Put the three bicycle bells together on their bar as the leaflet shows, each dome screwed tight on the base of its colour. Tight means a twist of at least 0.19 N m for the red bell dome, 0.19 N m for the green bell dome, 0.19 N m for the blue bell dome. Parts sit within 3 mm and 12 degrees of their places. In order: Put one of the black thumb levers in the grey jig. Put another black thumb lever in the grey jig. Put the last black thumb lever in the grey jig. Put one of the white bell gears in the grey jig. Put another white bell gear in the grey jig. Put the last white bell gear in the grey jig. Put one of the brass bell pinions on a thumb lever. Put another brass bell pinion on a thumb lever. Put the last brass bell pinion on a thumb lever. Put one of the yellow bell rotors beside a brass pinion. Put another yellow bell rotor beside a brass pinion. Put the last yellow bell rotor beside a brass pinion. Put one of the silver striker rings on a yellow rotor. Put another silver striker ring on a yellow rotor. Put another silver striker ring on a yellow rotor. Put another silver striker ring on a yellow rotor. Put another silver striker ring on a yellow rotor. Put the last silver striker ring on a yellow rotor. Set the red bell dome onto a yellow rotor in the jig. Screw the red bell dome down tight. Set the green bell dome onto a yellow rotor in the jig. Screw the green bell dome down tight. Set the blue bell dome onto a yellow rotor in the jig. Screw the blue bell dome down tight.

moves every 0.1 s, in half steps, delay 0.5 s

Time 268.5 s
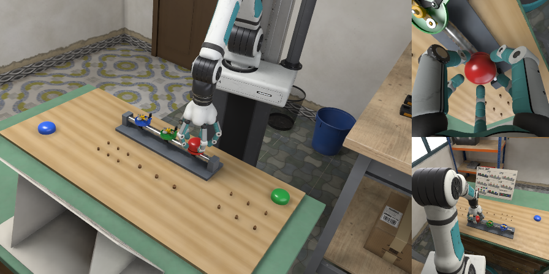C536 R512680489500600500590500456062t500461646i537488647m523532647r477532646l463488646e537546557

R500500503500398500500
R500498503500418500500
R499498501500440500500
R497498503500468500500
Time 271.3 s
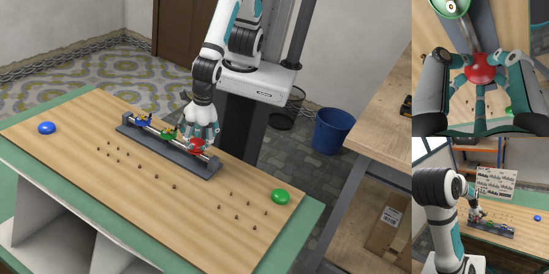C536 R512680489500600500588500453049t500468645i530490646m520526646r481527646l469490646e537546557

R499498501500604500500
R499498501499604499500
R497498503499604499500
R497498503500606500500
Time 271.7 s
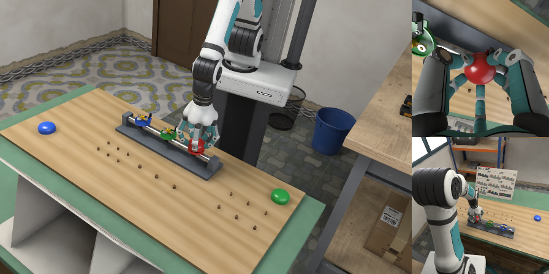C536 R512680489500600500530500405049t500468645i530490646m520526646r481527646l469490646e537546557

R497498503500606500500
R497498503500604500500
R497498503500604500500
R499498504500606500500i483508492m487488493r510485493l516504493
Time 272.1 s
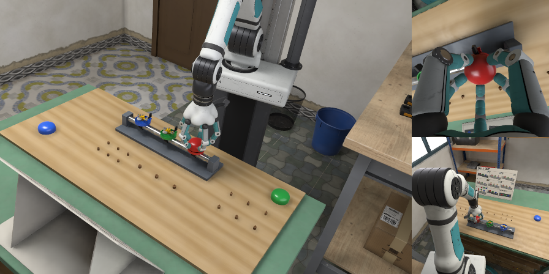C536 R512680489500600500455500411049t500468645i530490646m520526646r481526646l469490646e537546557

R499498504500606500500
R499498504500604500500
R499498504500604500500
R499498504500604500500
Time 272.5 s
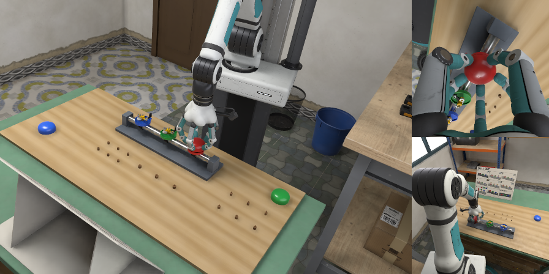C536 R512680489500600500405500468049t500467645i530490646m520525646r481526646l469490646e537546557

R499498504500606500500
R499498504500606500500
R500498503500604500500
R500498503500604500500
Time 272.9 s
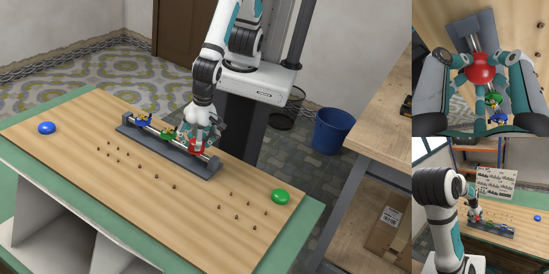C536 R512680489500600500410500544049t500468645i530490646m519526646r480526646l469490646e537546557

R500498503500590500500
R500498503500570500500
R500498503500542500500
hold
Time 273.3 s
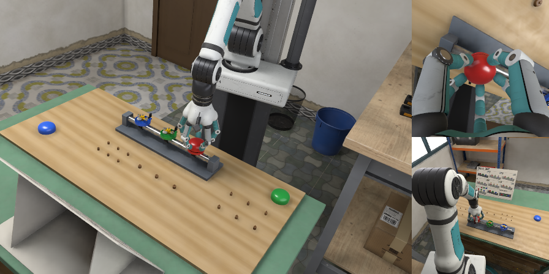C536 R512680489500600500466500594049t500468645i530490646m519526646r480526646l469489646e537546557

R500498503500504500500
Ri484506493m489487493r512486492l516505493
hold
Rt500510496i485506493m490489494r511487493l515505494
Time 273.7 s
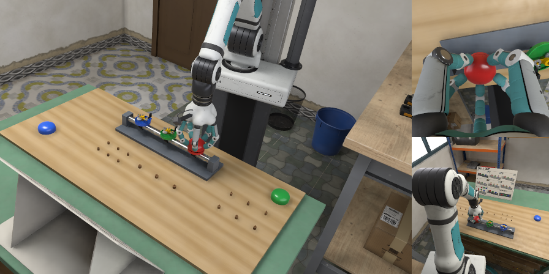C536 R512680489500600500518500598049t500468645i530490646m519526646r480526646l469489646e537546557

R500498503500498500500t500504499i493503498m495495498r505494498l507502498
R500498503500496500500t500499500i500501500m499500500r499500500l500500501
R500498503500492500500i501500500m500501500l499500500
R500498503500488500500m500501500r500501500
R500498503500476500500t500500499i500500499m501501499l499500499
R499500501500462500500t500499500i501499500m501501500r500502500l498500500
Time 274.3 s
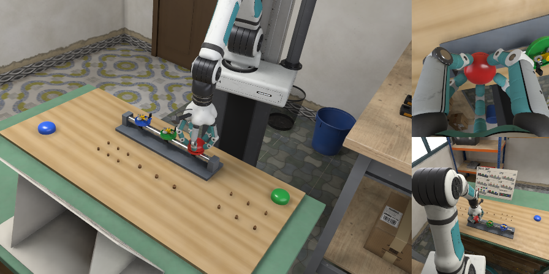C536 R512680489500600500520500598049t500467645i530490646m519526646r480526646l469489646e537546557

R499500501500438500500t500497500i503498500m502502500r498503500l497499500
R499498501500414500500t500497500i503498500r498504500
R500498503499398499500t500498500r499502500
R500498503499394499500i503499500m501502500r499502500l499500500
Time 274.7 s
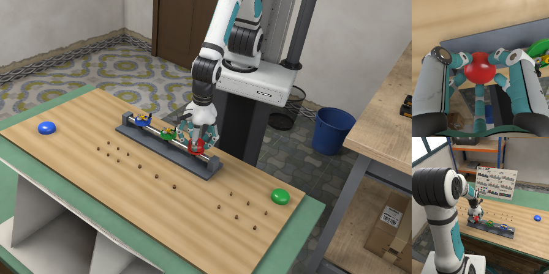C536 R512680489500600500512500599053t500465646i532490647m520528646r479527646l467489646e537546557

R499498501499396501500t500499501m501502500l498500500
R499498501499396501500
R500498503500394500500
R500498503500394500500t500499500m501501500
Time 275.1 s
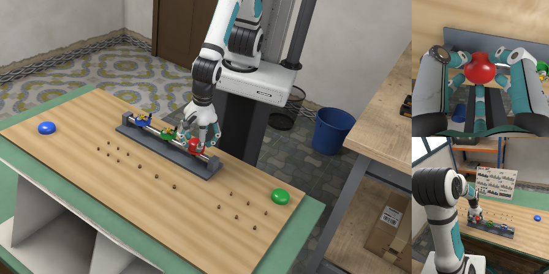C536 R512680489500600501462499592058t500463646i535488646m521529646r477530646l465488646e537546557

R499498501500394500500
R499498501500396500500
R499498501500396500500
R500498503500394500500
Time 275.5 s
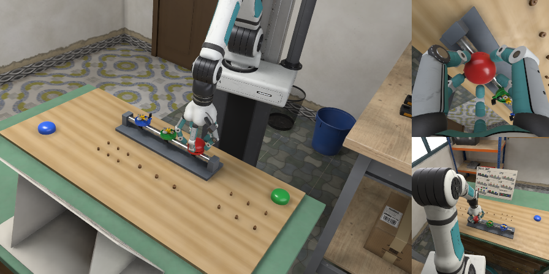C536 R512680489500600500408500539061t500461646i537488647m522531646r477531647l463488646e537546557

R500498503500394500500
R499498501500396500500
R499498501500396500500
R500500503500394500500
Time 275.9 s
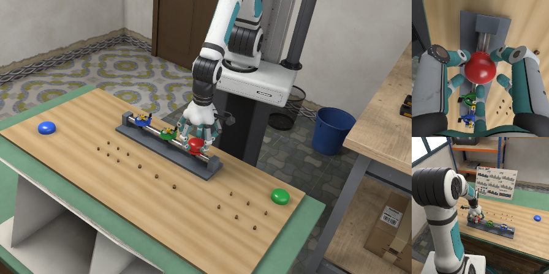C536 R512680489500600500407500462063t500461646i537488647m523532646r477531647l463488646e537546557

R500500503500394500500
R499498501500396500500
R499498501500396500500
R499498504500394500500
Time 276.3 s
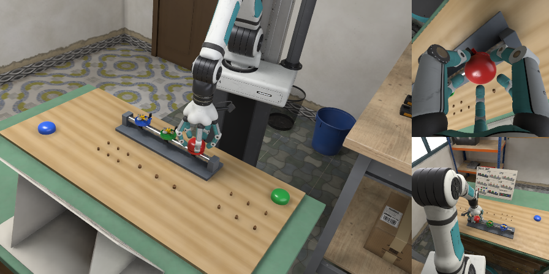C536 R512680489500600500461500408063t500461646i537488647m523532646r477531647l463488646e537546557

R499498504500394500500
R499498501499396501500
R499498501499396501500
R500498503500394500500
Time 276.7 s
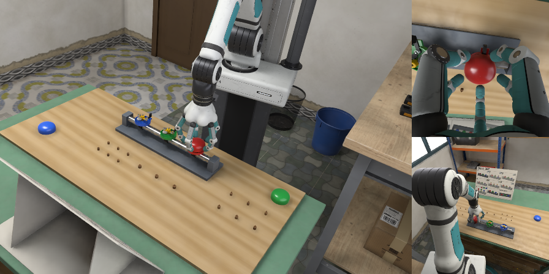C536 R512680489500600500536500407063t500461646i537488647m523532646r477531647l463488646e537546557

R500498503500394500500
R499498501500396500500
R499498501500396500500
R500500503500396500500
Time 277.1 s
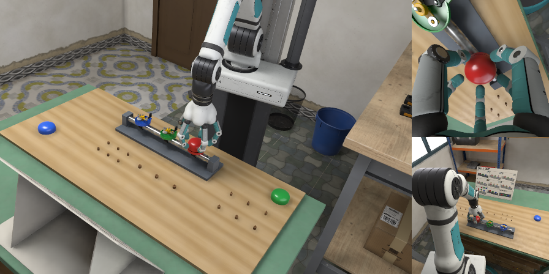C536 R512680489500600500591500459063t500461646i537488647m523532646r477531647l463488646e537546557

R500500503500410500500
R500498503500432500500
R499498501499460499500
R499498501499484499500
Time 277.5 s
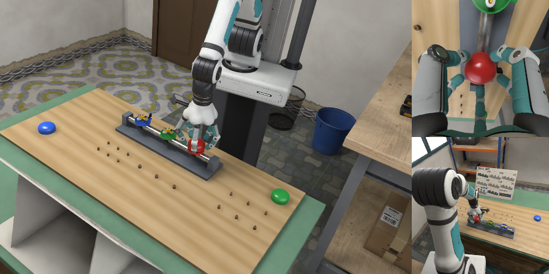C536 R512680489500600500594500535063t500461646i537488647m523532646r477531647l463488646e537546557

hold
hold
R500498503499504501500t500502500i498501500m499499500r502498500l501501500
R500498503499508501500t500505500i495502500m497497500r503496500l504501500
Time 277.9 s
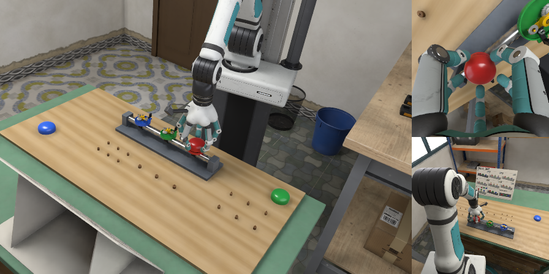C536 R512680489500600500558500582063t500461646i537488647m523532646r477531647l463488646e537546557

R500498503500518500500
R499498501500528500500t500504500i495502500m498497500r503496500l504501500
R499498501500544500500t500505500i495502500m498496500r503496500l504501500
R500498503500564500500m498496500r501499500
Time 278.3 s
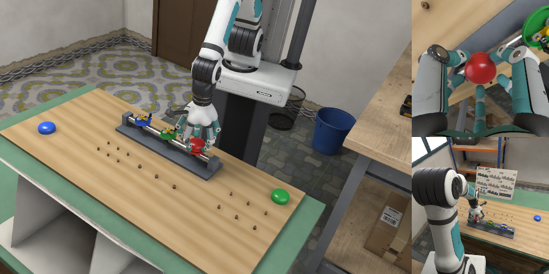C536 R512680489500600500555500584063t500461646i537488647m523532646r477531647l463488646e537546557

R500498503500584500500t500501500i499501499m499500500r501498499l500500501
R500500503500596500500t500505498i492503497m495495498r505492497l507502498
R500500503499602499500t500510495i485505493m491489494r509487493l514504494
R499500501499604499500t500513494i481507492m489485492r511484492l518506492
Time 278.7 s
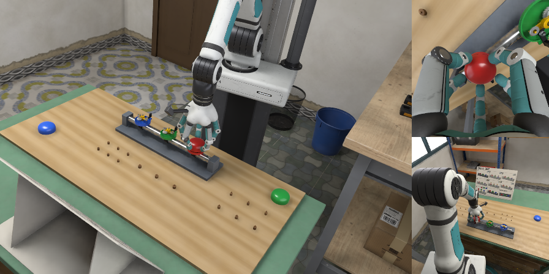C536 R512680489500600500568500573053t500466646i532489647m521529646r480528647l467489646e537546557

R499498501500606500500
R499498501500606500500l516505493
R499498501500606500500i483506492
R499498501500604500500l516504493
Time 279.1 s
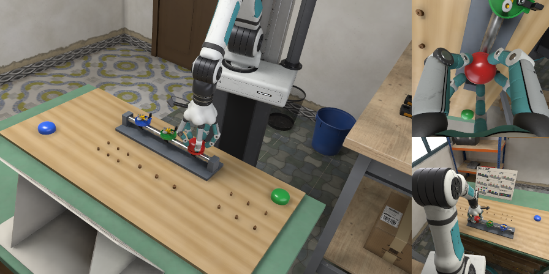C536 R512680489500600500598500519050t500467647i531490647m520527646r481527647l468490647e537546558

R499498501500604500500
R499498501499604499500
R499498501499606499500
R499498501500606500500
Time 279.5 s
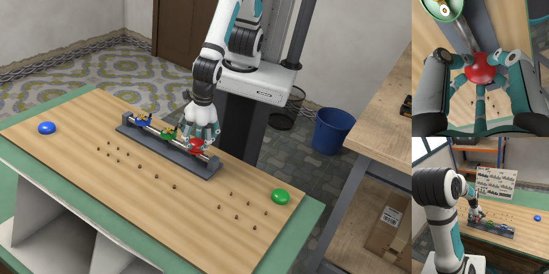C536 R512680489500600500583500444048t500468646i530490646m519526646r482526646l469490646e537546557

R499498501500604500500
R499498501500604500500
R497498503500606500500
R497498503500606500500i483507493r509485493l517504493
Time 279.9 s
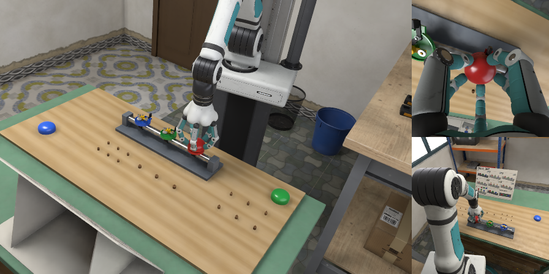C536 R512680489500600500521500402048t500468646i530490646m519526646r482526646l469490646e537546557

R499498501500604500500
R500498503500604500500
R499498504499604501500
R499498504499604501500
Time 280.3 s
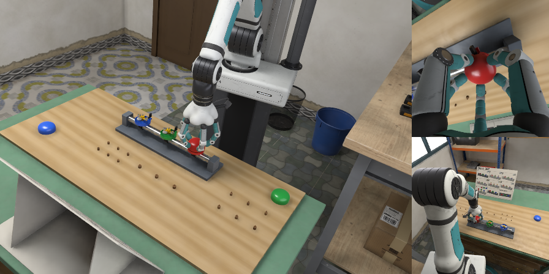C536 R512680489500600500446500416048t500468646i530490646m519526646r482526646l469490646e537546557

R499498504500606500500
R497498503499606499500
R499498501500604500500
R500498503500604500500
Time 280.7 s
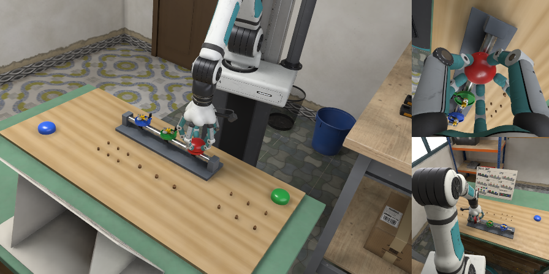C536 R512680489500600500403500477048t500468646i530490646m519526646r481526646l469490646e537546557

R500498503500606500500
R499498504500606500500
R500498503500604500500
R500498503500590500500
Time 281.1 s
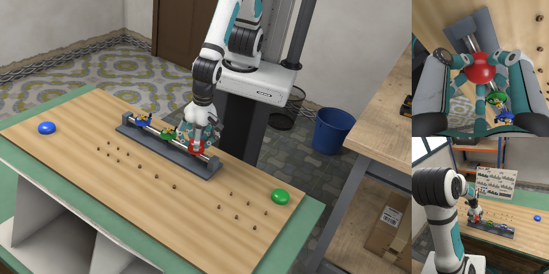C536 R512680489500600500415500552048t500468646i530490646m519526646r481526646l469490646e537546557

R500498503500570500500
R500498503500542500500
R499498501500516500500
hold
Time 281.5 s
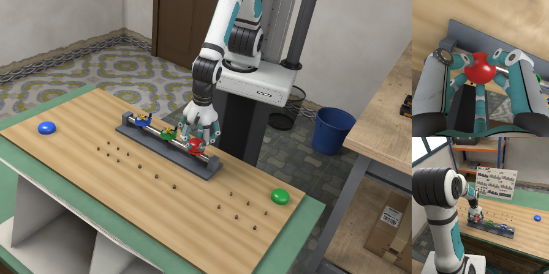C536 R512680489500600500476500597048t500468646i530490646m519526646r481526646l469490646e537546557

hold
R500498503500498500500t500508497i489505495m494491496r507490495l511502495
R500498503500496500500t500502499i497501499m499498499r502498499l503501499
R500498503500492500500t500499500i500499500m501500500r500501500l499500500
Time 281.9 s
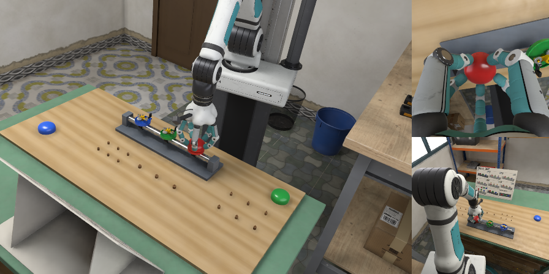C536 R512680489500600500519500598048t500468646i530490646m519526646r481526646l469490646e537546557

R500498503500486500500i501500500m500501500
R499498501500472500500t500499500m500501500r500501500l499500500
R499498501499456499500i501500500m500501500r499501500
R500498503499430499500t500497500i503498500m502502500r498503500l497499500
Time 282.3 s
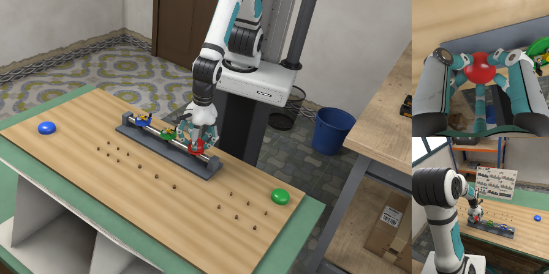C536 R512680489500600500518500598049t500467646i530490646m519527646r481526646l469489646e537546557

R500498503500406500500t500496500i504498500m503503500r498504500
R499500501500396500500t500497500m502502500r498503500
R499500501500394500500i503499500l498500500
R497498503500394500500t500499500m501501500l498500500
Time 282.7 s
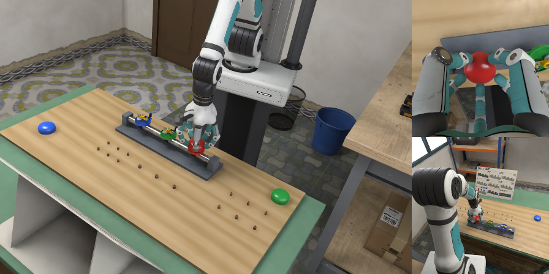C536 R512680489500600500498500600053t500466646i532490647m520529646r480528646l467489646e537546557

R500498503500394500500
R500498503500396500500t500499500
R500498503500394500500r500501500
R499498501499394499500
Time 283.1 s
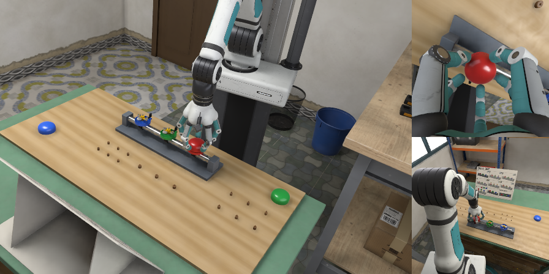C536 R512680489500600500432500573060t500462646i536488647m522531646r477531646l464488646e537546557

R499498501499394499500
R497498503500394500500
R500498503500394500500
R500498503500396500500
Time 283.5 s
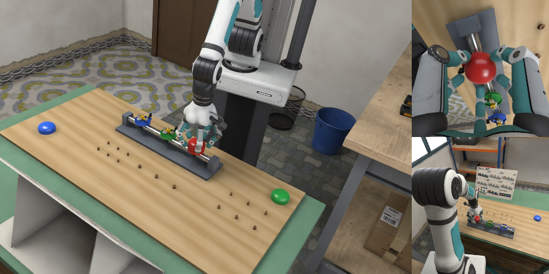C536 R512680489500600500400500503062t500461646i537488647m523532646r477531647l463488646e537546557

R499498501500396500500
R499498501500394500500
R499500501500394500500
R500500503499394501500
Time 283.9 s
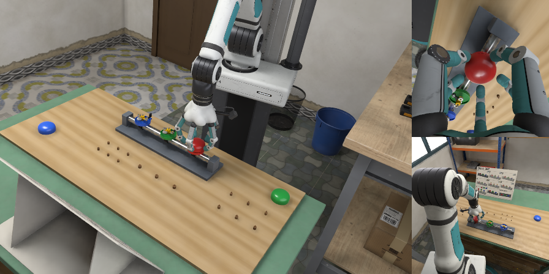C536 R512680489500600500427500432062t500461646i537488647m523532646r477532647l463488646e537546557

R500498503499394501500
R500498503500400500500
R499498501500418500500
R499498501500440500500
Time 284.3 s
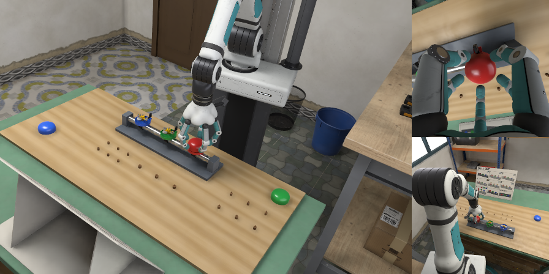C536 R512680489500600500496500400062t500461646i537488647m523532646r477532647l463488646e537546557

R500498503500468500500
hold
hold
hold
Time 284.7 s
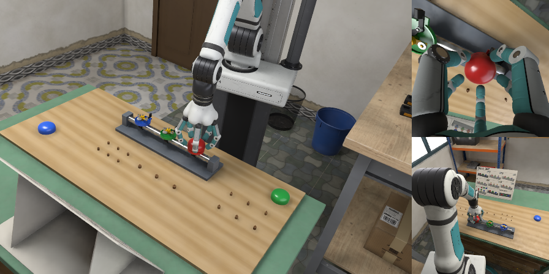C536 R512680489500600500562500422062t500461646i537488647m523532646r477532647l463488646e537546557

R499498501500504500500t500503500i496502500m499498500r502497500l503501500
R499500501500508500500t500504500i495502500m498497500r503496500l504501500
R499500501500516500500i495502500
R499500504500528500500t500504500i495502500m498497500r503496500l504501500
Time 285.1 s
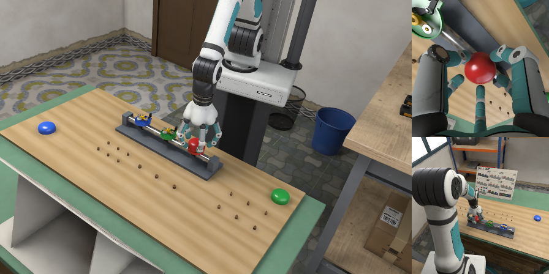C536 R512680489500600500573500432062t500461646i537488647m523532646r477532647l463488646e537546557

R500498503500546500500t500504501i500501500m498497501r503496500l504501501
R499498501500564500500t500504501m498497501r500499500
R499500501499584499500t500499500m497497500l499500500
R500500503499598499500t500505497i491503497m496495497r504492497l507502497
R500500503500604500500t500511495i484505494m492490494r508486494l513504494
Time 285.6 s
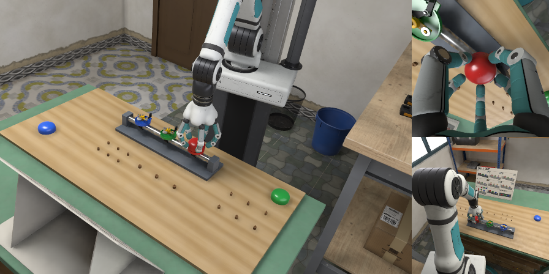C536 R512680489500600500566500425055t500465646i533489647m521529646r480529647l466489646e537546557

R499500501500604500500t500515494i480506492m489486492r512483492l519506492
R499500501500606500500
R499500501500606500500
R499500501500606500500t500513495l517505493
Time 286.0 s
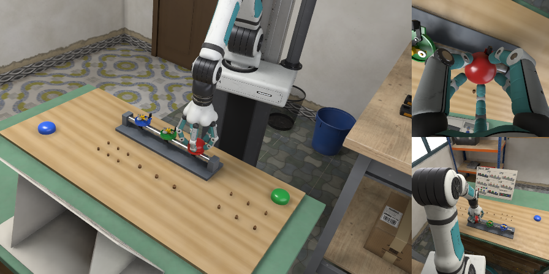C536 R512680489500600500520500402052t500466647i533490647m520527647r480529647l468490647e537546557

R499500501499606499500r510484492
R499500501499606499500
R500500503500602500500
R500500503500582500500
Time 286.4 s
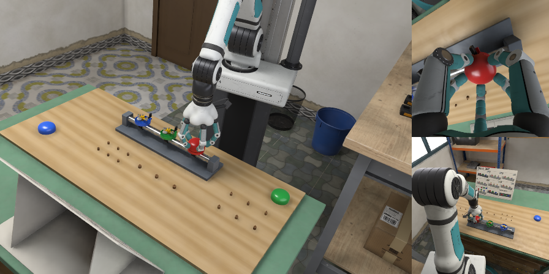C536 R512680489500600500445500416049t500468646i531491646m519526646r482527646l470490646e537546557

R499500501500562500500
R499498501500544500500
R499500501500530500500
R499500501499524501500
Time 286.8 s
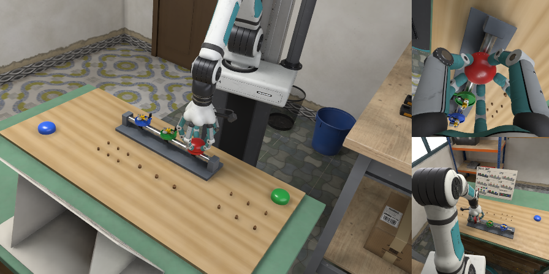C536 R512680489500600500402500479049t500468646i531491646m519526646r482527646l470490646e537546557

R499498501499524501500m487489493l517503493
R499500501500518500500
R499500501500512500500
R499500501500510500500i482507492r508483493l517502493
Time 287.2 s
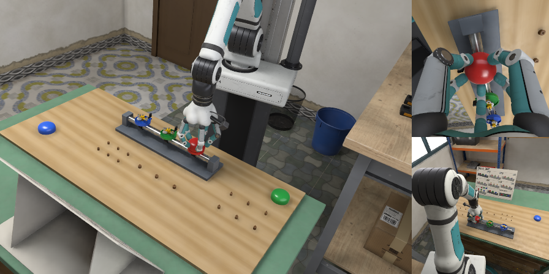C536 R512680489500600500402500520049t500468646i531490646m520525646r483528646l470491646e537546557

R499500501500510500500
R499500501500510500500
R499498501500500500500
R499498501500496500500i483509492m485490493r506482493l517500493
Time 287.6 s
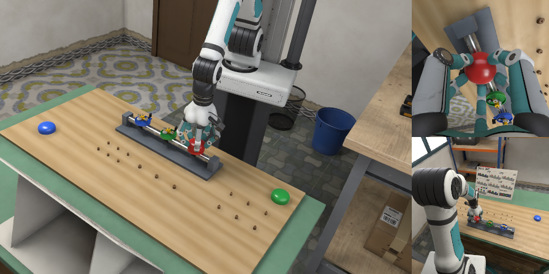C536 R512680489500600500406500533049t500468646i531489646m520525646r483528646l470491646e537546557

hold
hold
hold
R499490501t500511496i486507494m490491495r506486494l514501494
